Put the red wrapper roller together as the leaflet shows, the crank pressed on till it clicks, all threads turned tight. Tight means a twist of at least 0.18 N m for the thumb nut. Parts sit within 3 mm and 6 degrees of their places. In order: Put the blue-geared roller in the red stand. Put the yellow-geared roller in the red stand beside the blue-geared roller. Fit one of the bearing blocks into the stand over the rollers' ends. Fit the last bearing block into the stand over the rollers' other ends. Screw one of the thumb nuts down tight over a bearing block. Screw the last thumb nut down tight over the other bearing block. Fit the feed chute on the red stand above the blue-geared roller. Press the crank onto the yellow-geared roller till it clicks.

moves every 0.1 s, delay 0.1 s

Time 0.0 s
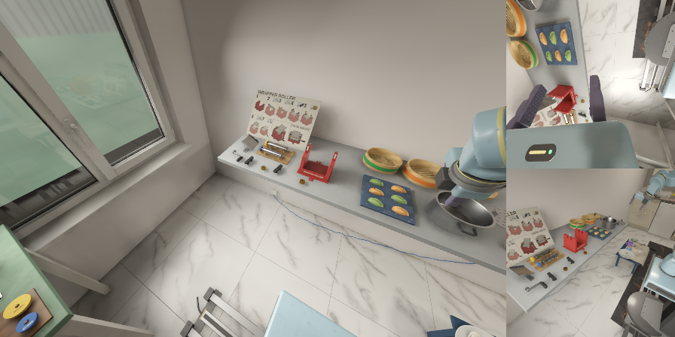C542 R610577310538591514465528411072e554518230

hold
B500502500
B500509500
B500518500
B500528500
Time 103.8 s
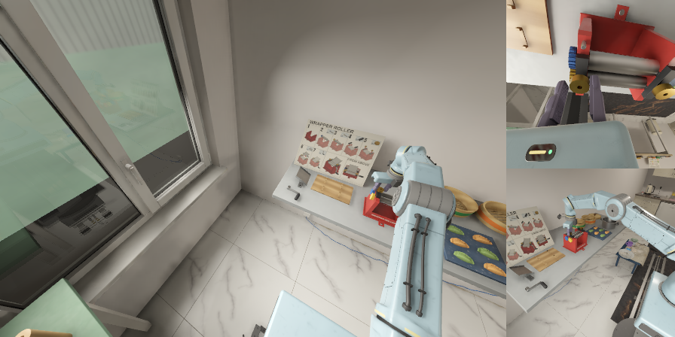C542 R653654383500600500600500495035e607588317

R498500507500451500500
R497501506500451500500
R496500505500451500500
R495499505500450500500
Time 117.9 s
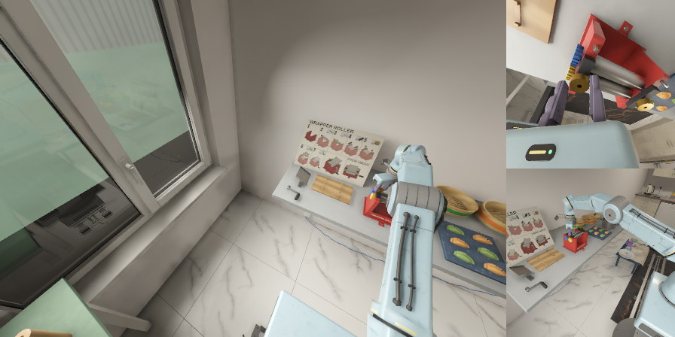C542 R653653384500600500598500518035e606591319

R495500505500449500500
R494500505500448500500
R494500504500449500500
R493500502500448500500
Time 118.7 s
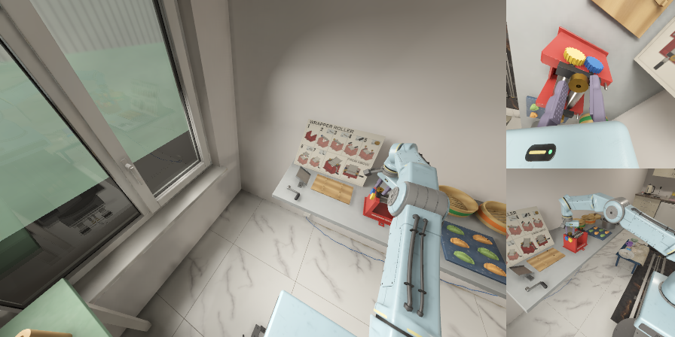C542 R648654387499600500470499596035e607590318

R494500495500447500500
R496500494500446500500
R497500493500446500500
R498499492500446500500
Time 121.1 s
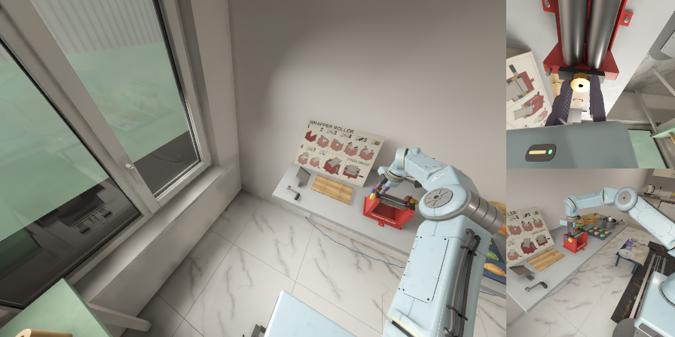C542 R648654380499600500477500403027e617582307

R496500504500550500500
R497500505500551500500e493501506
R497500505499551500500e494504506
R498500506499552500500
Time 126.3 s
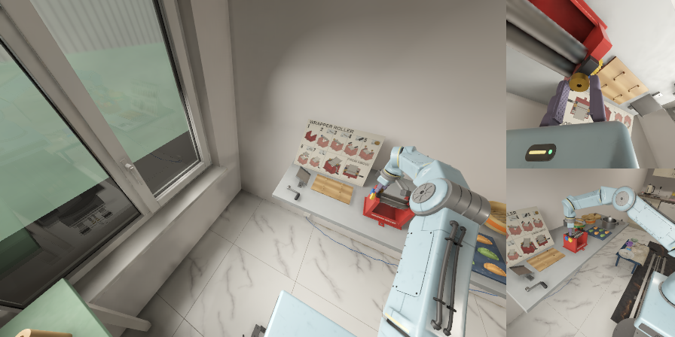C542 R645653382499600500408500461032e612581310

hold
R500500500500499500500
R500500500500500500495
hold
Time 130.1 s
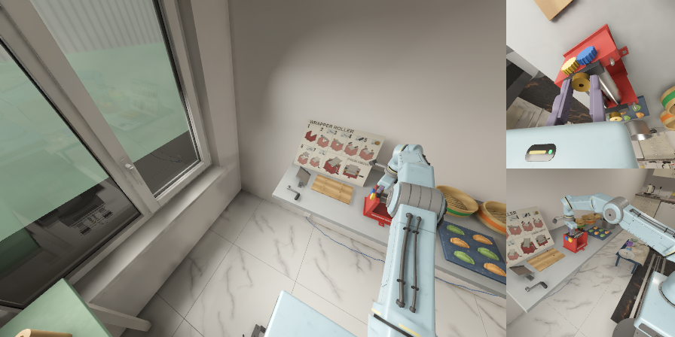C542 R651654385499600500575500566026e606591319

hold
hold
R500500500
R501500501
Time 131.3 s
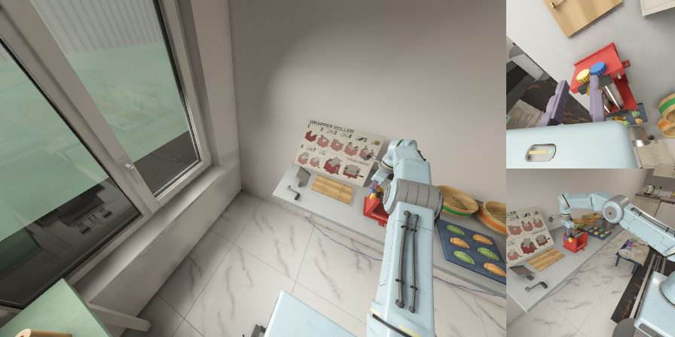C542 R641650391493600504571502570031e603589320

R447513525506492508500
R448514524507492508500
R448514524507492507496
R447514525507492507500
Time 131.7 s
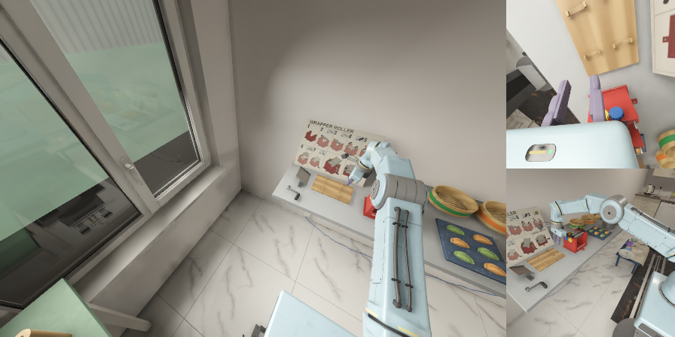C542 R617656401480597512562503578029e595587323

R448513525507493507500
R450513524508493507500
R448513524508492507496
R451514523508493506500
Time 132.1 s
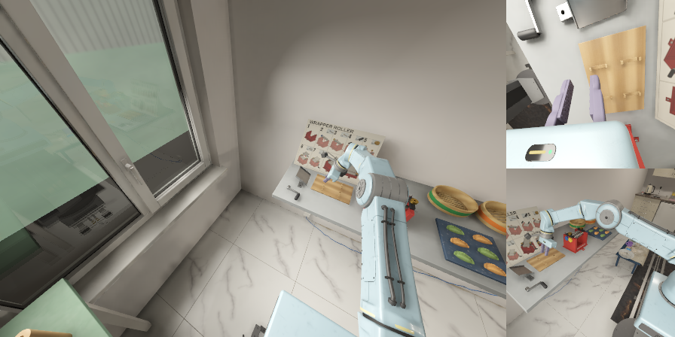C542 R596661411470593519554500584027e588591327

R453514523508494506500
R465514517505496504500
R476515512503497503500
R487512507
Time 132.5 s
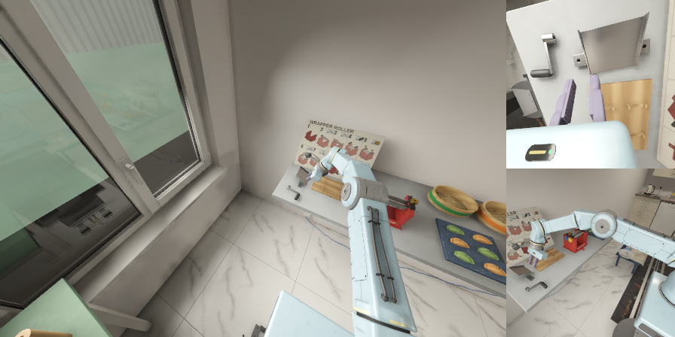C542 R576669420460588525546496589023e582599330

R493508504
R498504502501500500500
R500502500
hold
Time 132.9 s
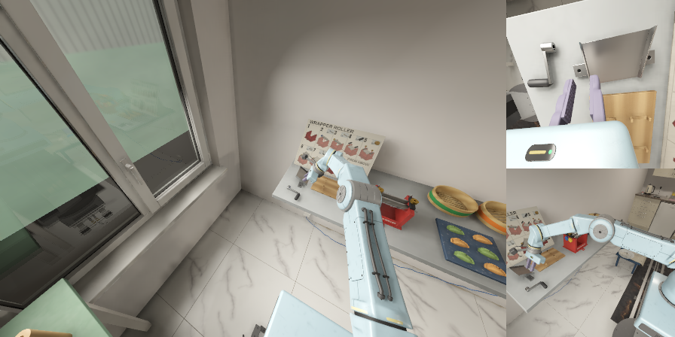C542 R573672422459587526545495589023e580603332

hold
hold
R500506501
R499512502
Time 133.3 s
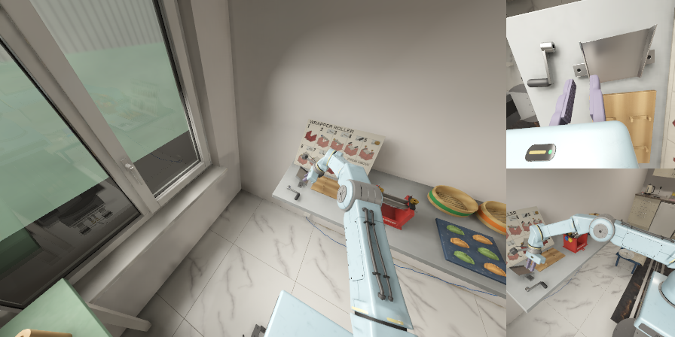C542 R573672422459587526545495589023e580603332

R498517504500499500500
R497518504500499500494
R496516501
R495509498500500500495
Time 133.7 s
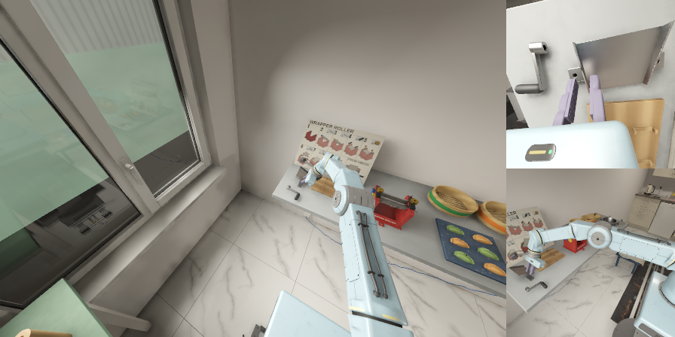C542 R572679423459587525544495590016e580610333

R496503498
R498501499
hold
hold
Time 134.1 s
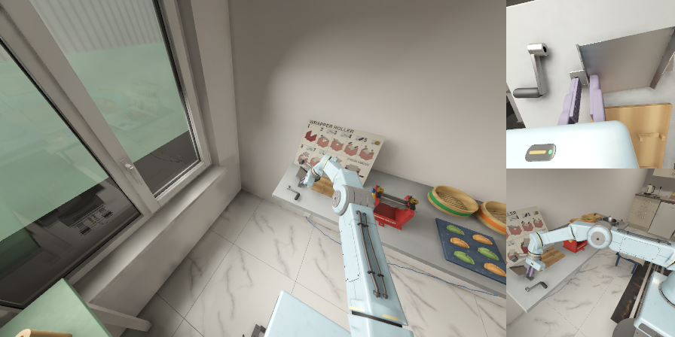C542 R571681422459587526544495590014e579610333

R500500500500500500486
hold
hold
hold
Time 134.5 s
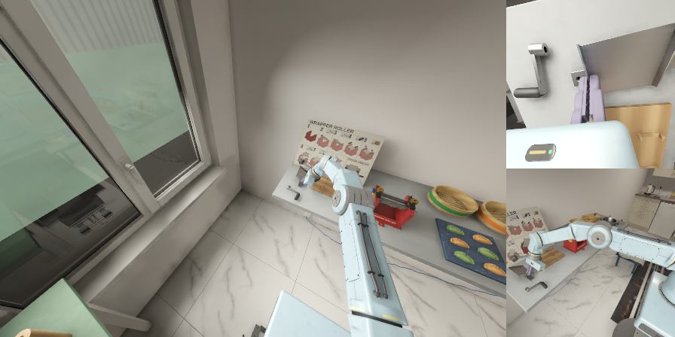C542 R571681422458587526544495590002e579610333

R500501500
hold
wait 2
R500495500
R503488499500501500500
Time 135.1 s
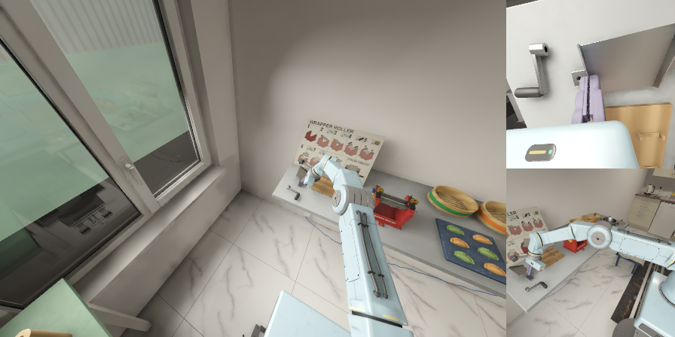C542 R571681422458587525544495590001e579610333

R515478495498507499500
R530473489496514497500
R542471485495520497500
R549472482495525497500
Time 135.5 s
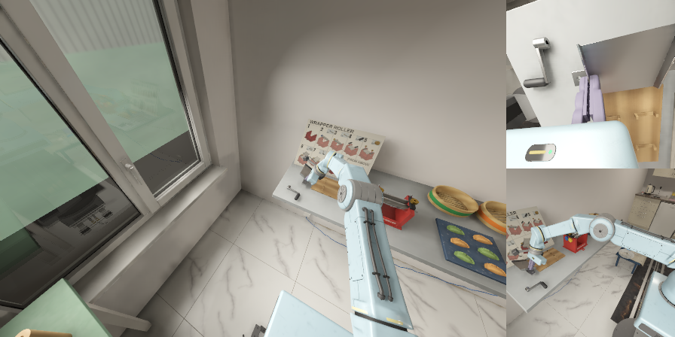C542 R577673420463589527553497584001e581600331

R552473481495526497500
R552473481496526497500e510468485
R552473482497526497500e509472485
R551473481498526497500
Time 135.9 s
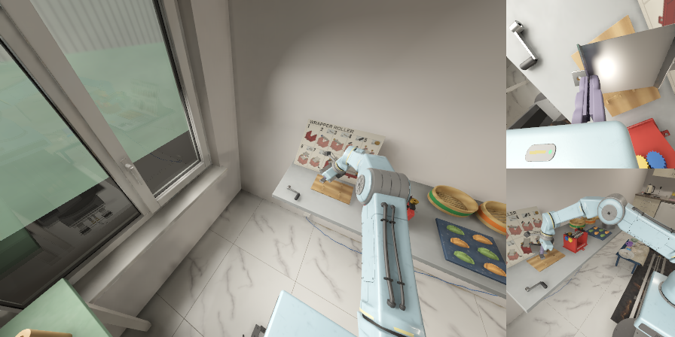C542 R600661412479592531582499558001e586583325

R551473481500526497500
R550474482501526498500
R552474481502526498500
R552473481503527498500
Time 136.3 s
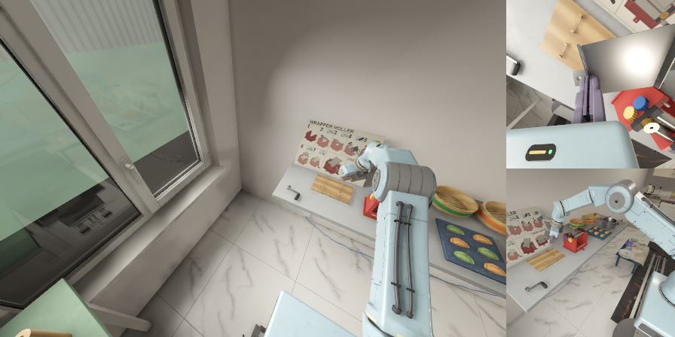C542 R622649404495593536598497521001e588573319

R552475481504527498500
R549479482505525499500
R548487482506525499500
R542496484507524499500
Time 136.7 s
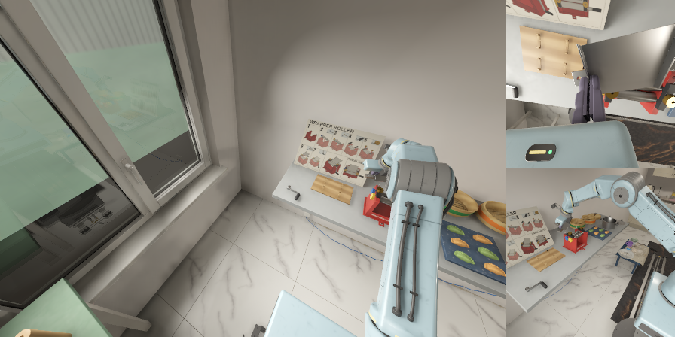C542 R645639396512591539598496480001e591568315

R528511490506518499500
R514521495504510499500
R505520499502505499500
R501513500
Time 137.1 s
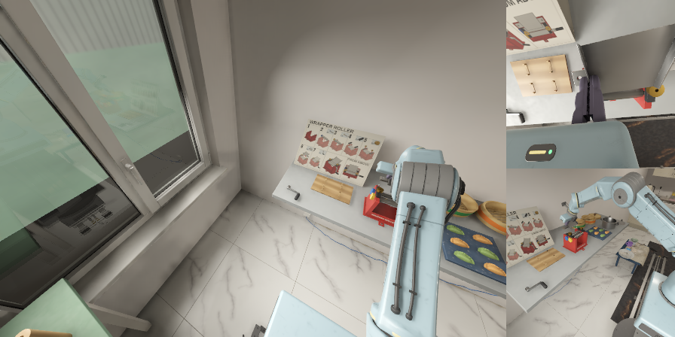C542 R659642391524588542589498454001e593569314

R499507500
R499504500
hold
R500500500
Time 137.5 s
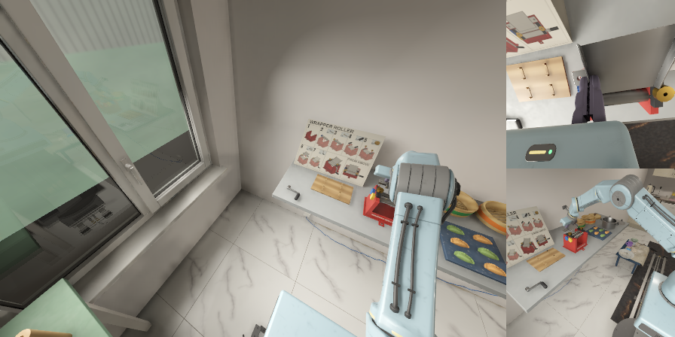C542 R659646391525587542588498452001e594571315

R500500500
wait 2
R500500500
R500501498499500500500
R500503497499501501500
R500504498
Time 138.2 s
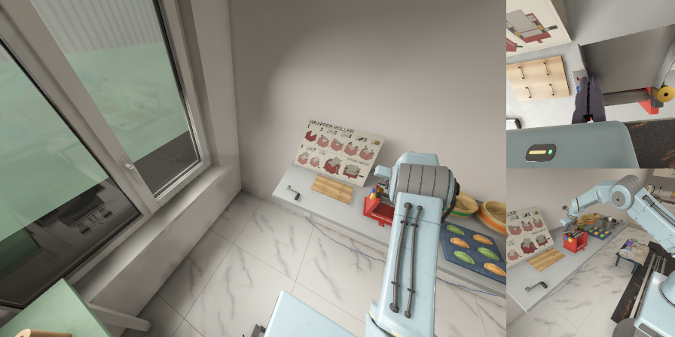C542 R659647391525588541588498452001e594571315

R500505499
R500505500
R500505500
R500505500
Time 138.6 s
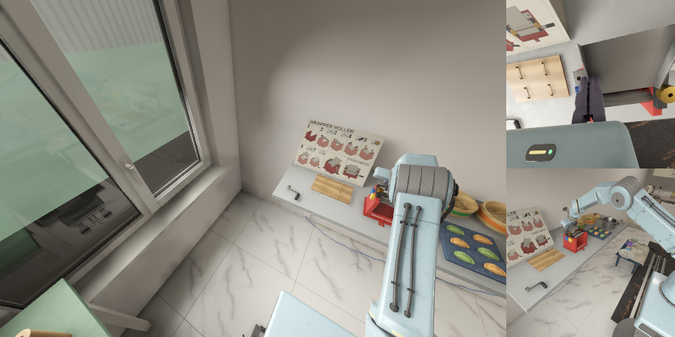C542 R659649391524588541588498452001e594572316

R500505500
R500505500
R500505500
R500505500
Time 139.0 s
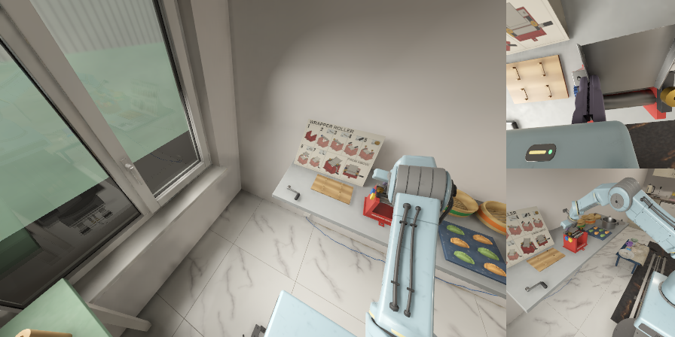C542 R659652391524588541588499452001e595573316

R500505499
hold
hold
R500500500500500500500
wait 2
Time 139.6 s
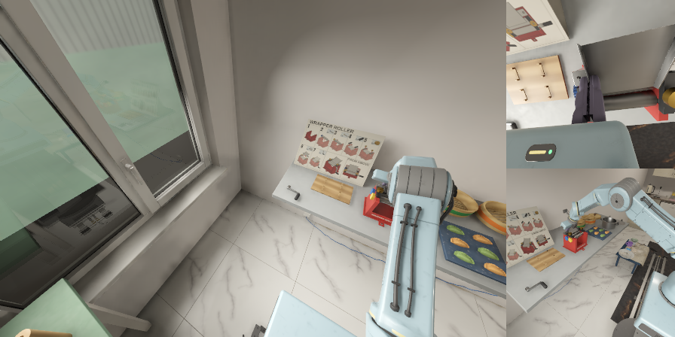C542 R659652391524588542587499451001e595573316

hold
R500500500500500500510
R500500500500500500507
hold
hold
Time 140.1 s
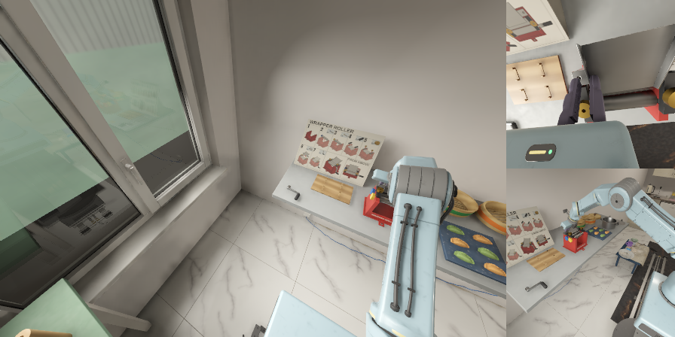C542 R659652391524588542587499451014e595573316

R501501500
R502503499499500500500
R502501498
R499496496
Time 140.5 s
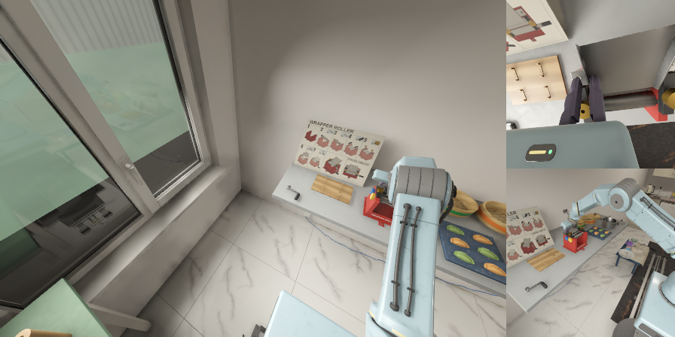C542 R659653391524588541587499451013e595574316

R494491495498496498500
R485488496495486495500
R476492498491476491504
R469496501488467488500
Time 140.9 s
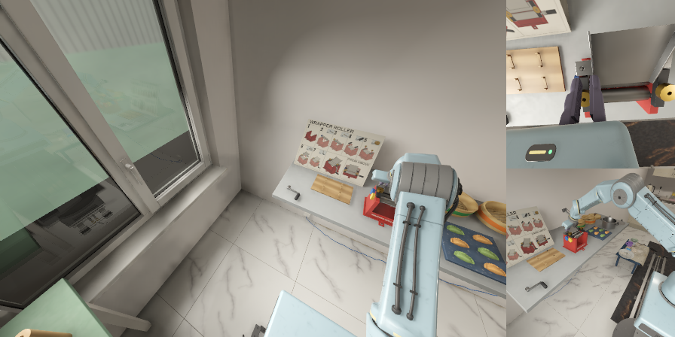C542 R655649389523589540593491465013e593570315

R465501503486462487506
R464503504485459486500
R463503506485457486509
R463503505486456487500
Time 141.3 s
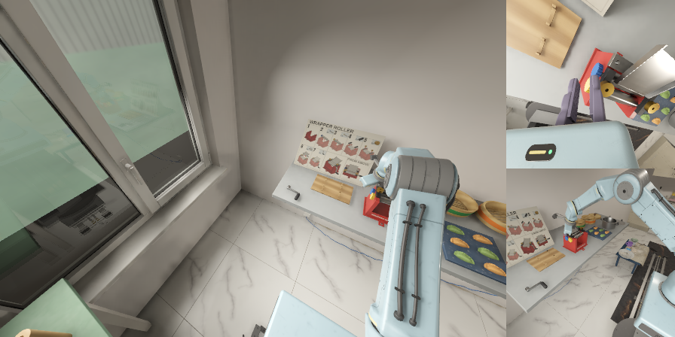C542 R639649390520592534591470527021e587565314

R464504505487456488500
R463505505487456489500
R463505505487456490505
R463505505487455490500
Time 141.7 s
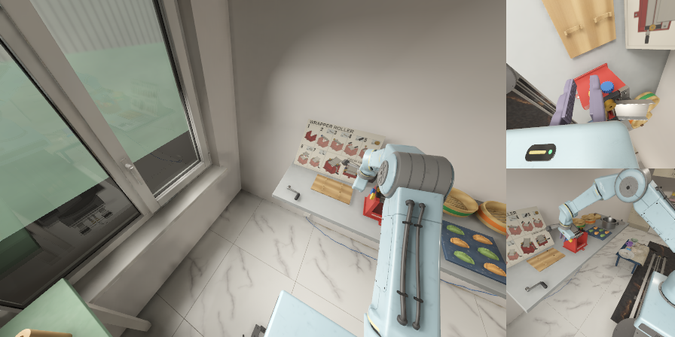C542 R623651392516595528547467582024e583562314

R463505505488454491500e497501502
R464506505489455492500e499502502
R464507505489454492504e498504503
R463507505490454493500e497505505
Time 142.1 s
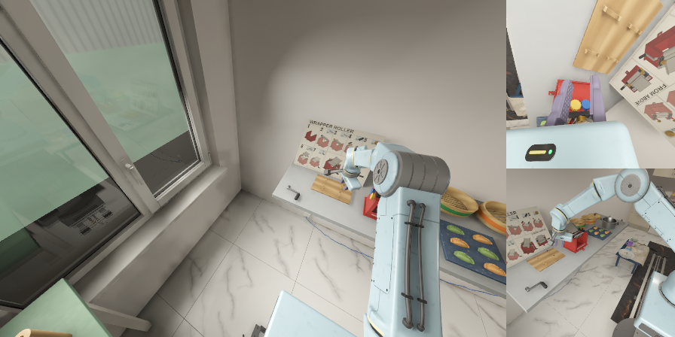C542 R607654394512597521477482596029e581563315

R464508505490454494503
R464509505490453495500
R464510505491453496500
R463509505492452496500
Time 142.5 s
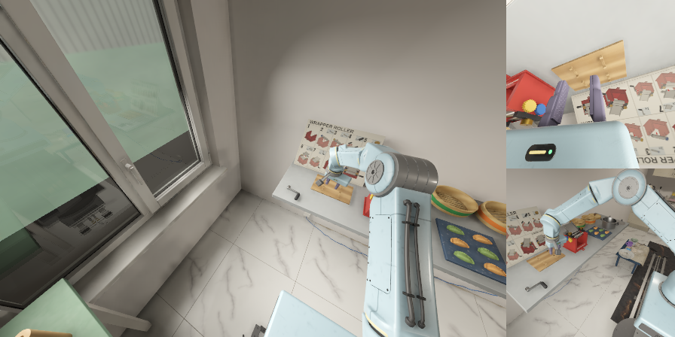C542 R591657396509599514419498559034e580566317

R463510504492452497505
R465510505493454498500
R465510505493454499500
R465510505494453499500
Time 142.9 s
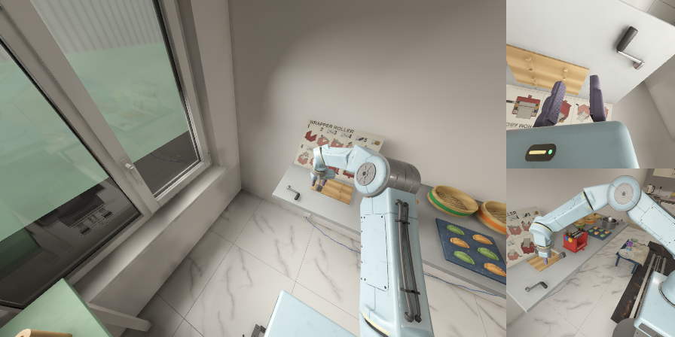C542 R575661397505600508401505489039e578571321

R465511504495454500505
R468511504495457501500
R473512504496463501500
R481514502497475501500
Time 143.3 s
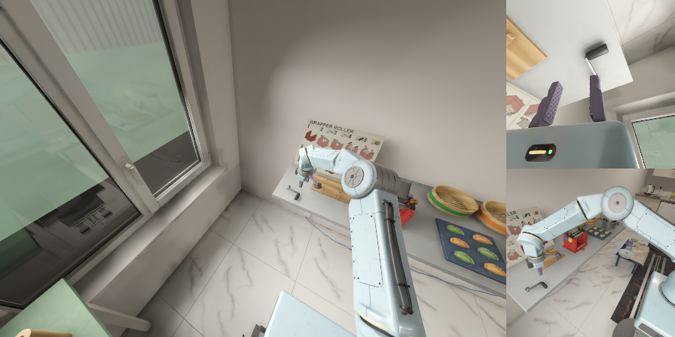C542 R560666399501600502430502429044e574579325

R489514501498486501500
R496511501500494501500
R500507500
R501503500
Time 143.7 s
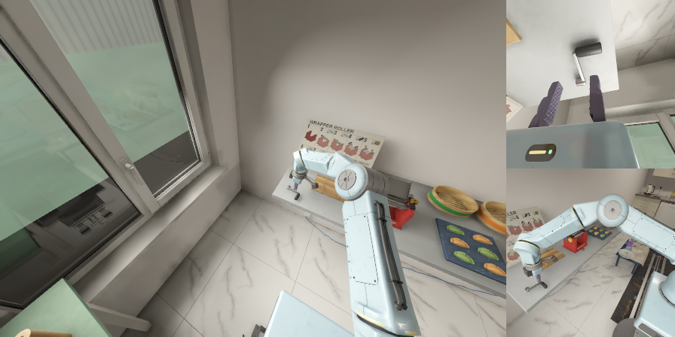C542 R556672399500600500445500416044e572584328

R500502500
hold
hold
hold
R499504504500500500494
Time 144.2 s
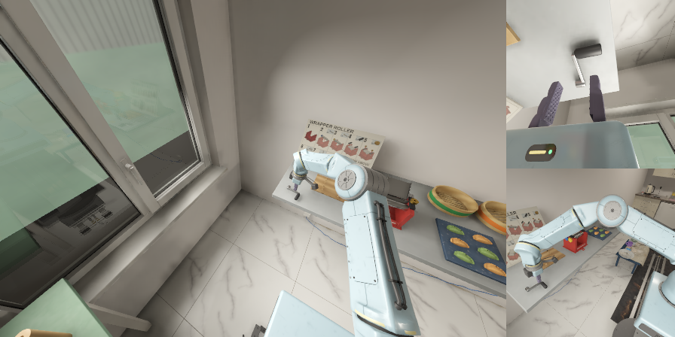C542 R556672399500600500445500417044e573585328

R497509508500500500483
R494515512
R492519514500500500487
R492521513
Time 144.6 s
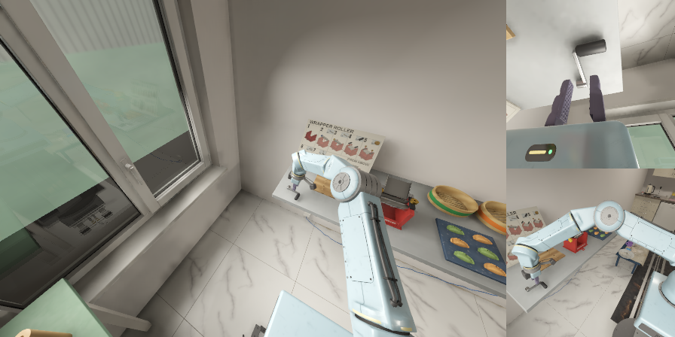C542 R554676403500600500445500417027e570590331

R494520511500500500495
R497517508
R501514505
R502508503
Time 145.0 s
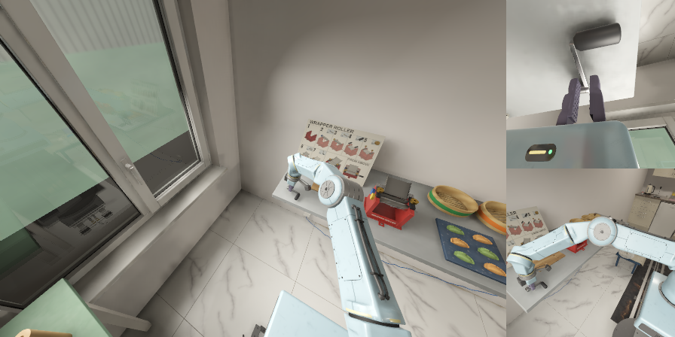C542 R552685407500600500445500417016e566601334

R501503502
hold
hold
R500500500500500500484
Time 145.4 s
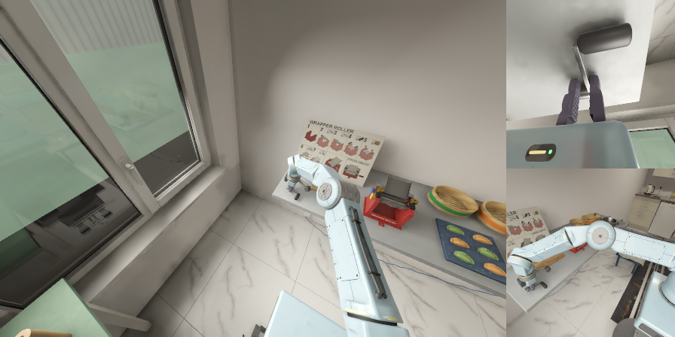C542 R552687408500600500445500417016e566604334

hold
hold
hold
hold
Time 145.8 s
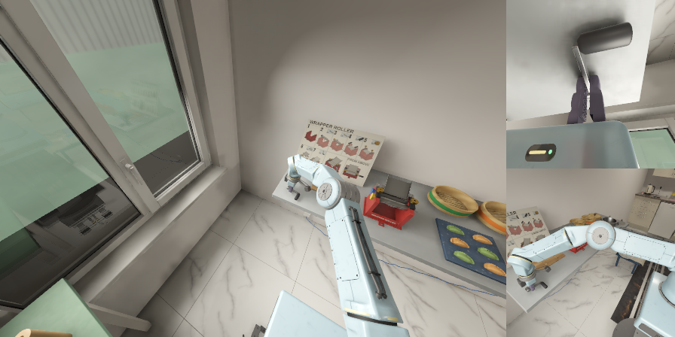C542 R552687409500600500445500417005e566604334

hold
hold
hold
R500493500
R501486499500502500500
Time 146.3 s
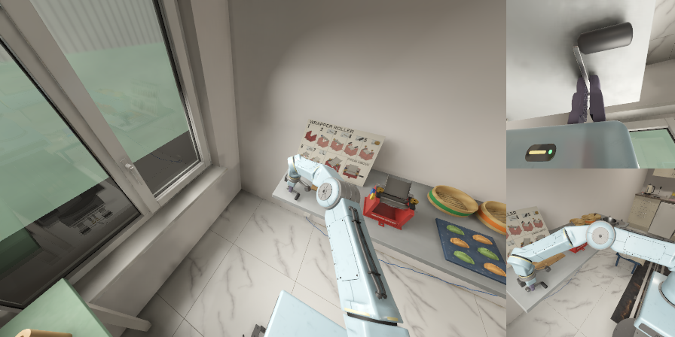C542 R552687408500600500445500417005e566604334

R509479495501509499500
R520475490502517499500
R534475483505529499500
R545478477506540499500e521451480
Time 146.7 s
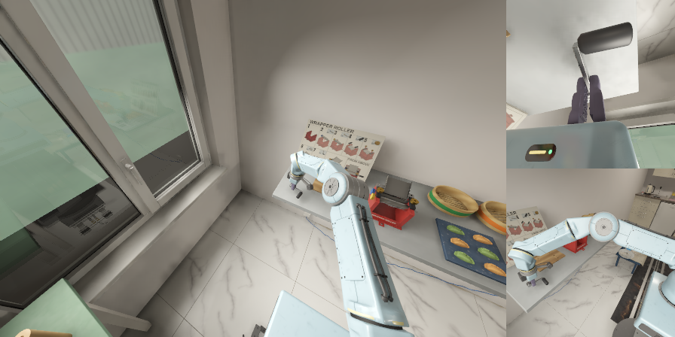C542 R555680407501600501437501422005e569594332

R551481474507546499500
R553481474508548500500
R553482473509547502500
R554481473509547503500
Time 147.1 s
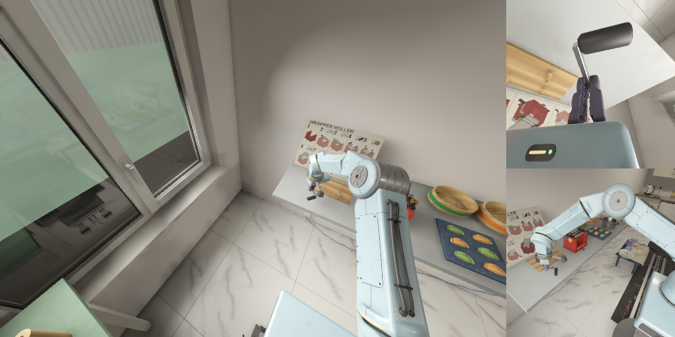C542 R578670396506599511402507481005e578574322

R553481473510547504500
R550482474510546505500
R551482474511546506500
R553482474512546507500
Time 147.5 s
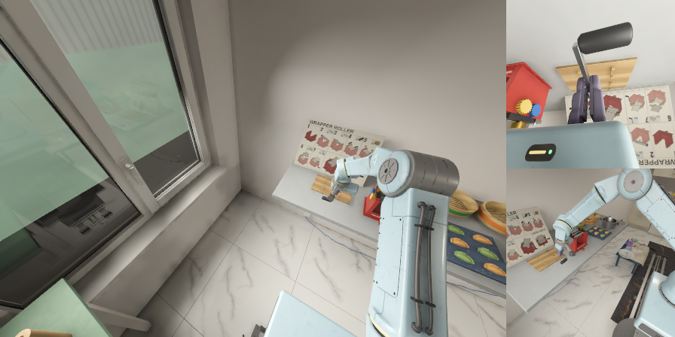C542 R601662385510597520414499551005e584560312

R552482474512545508500
R553482473513545510500
R551482474514543510500
R552482473514543511500
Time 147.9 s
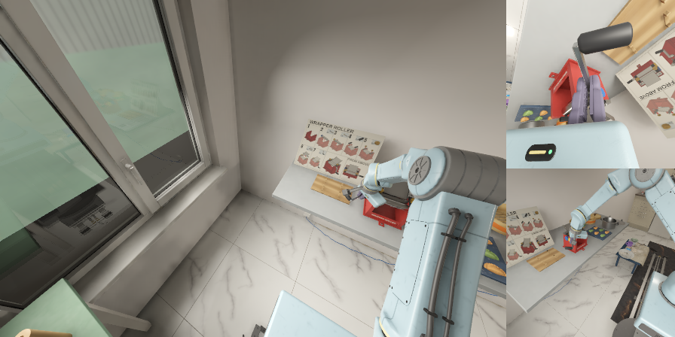C542 R625654373516594529469477592005e590552303

R552481473515544513500
R553481474516543514500
R551483475516541514500
R550485477517541515500
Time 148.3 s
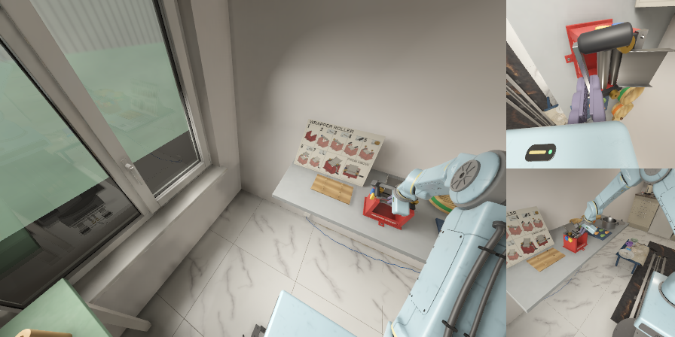C542 R648645362520590538537457582005e598548293

R549490481517540516500
R549495485518540518500
R545502493519539518500
R543511500519539519500e528521498
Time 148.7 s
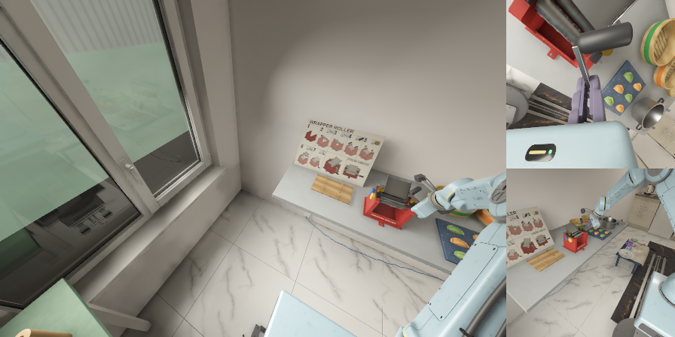C542 R670641353525585547586459530005e609549285

R538524511519537519500e530532506
R533534520518533519500e528540513
R524534520515526515500
R515527514510517509500
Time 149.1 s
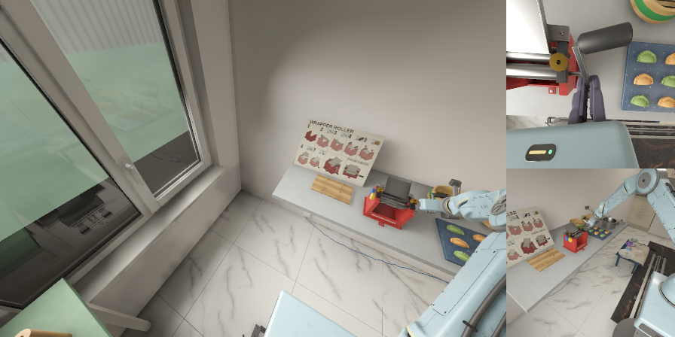C542 R686648356528580553595483474005e621563289

R507519506505509504500
R501513503
R499508501500499500500
R499504500
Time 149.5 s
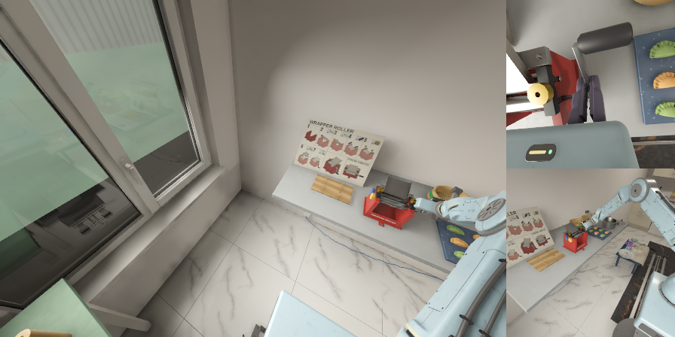C542 R692659361531577556588500452005e626571290

R499502500
R499501500500500500500
hold
hold
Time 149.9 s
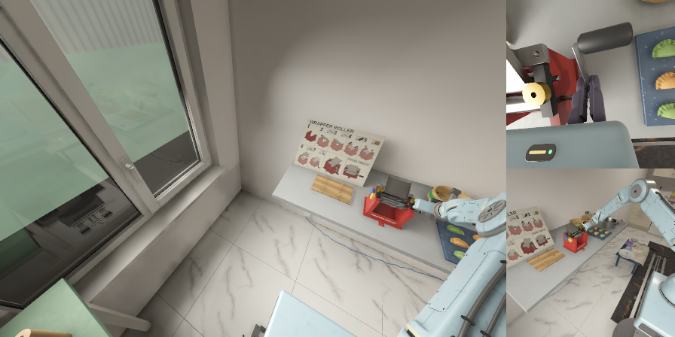C542 R692661361530577557588500453005e627572290

hold
R499500500
R497500499500501500500
R496500498
R496500499
